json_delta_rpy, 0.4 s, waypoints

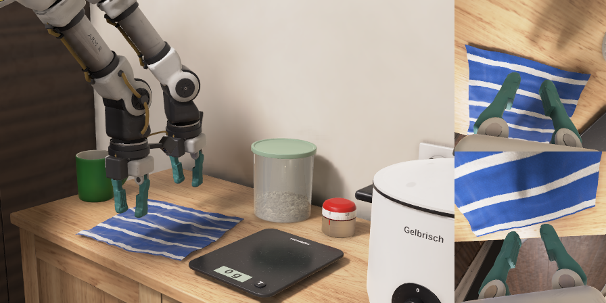R 421 120 76, 0 0 -100, 84 -55 0, 26. L 518 289 76, 6 12 -99, 84 -54 -1, 26. Camera 533 -979 468, 5 96 -26, 100 -5 1

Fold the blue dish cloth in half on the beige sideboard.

{"right": {"position": {"x": -0.7, "y": 2.7, "z": -60.8}, "rotation": {"roll": -0.1, "pitch": 0.1, "yaw": 1.4}}, "left": {"position": {"x": 2.1, "y": -4.3, "z": -60.1}, "rotation": {"roll": 0.3, "pitch": -0.5, "yaw": 1.2}}}
